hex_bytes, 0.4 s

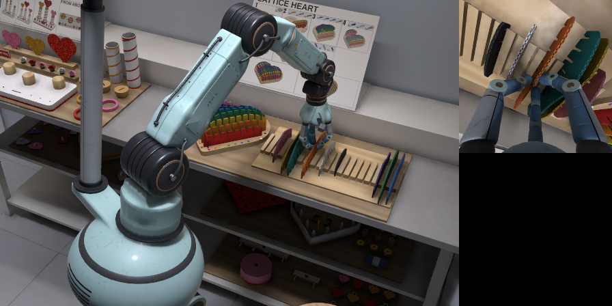R 261 1055 1408, 5 100 -3, -90 6 44, 15, tips 0 -15 147, 14 8 147, -14 8 147. Base. Camera 1906, 0 61 79, 100 0 0

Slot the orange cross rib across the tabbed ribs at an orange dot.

802804865800800800E4D800800800800800800800800800800800800
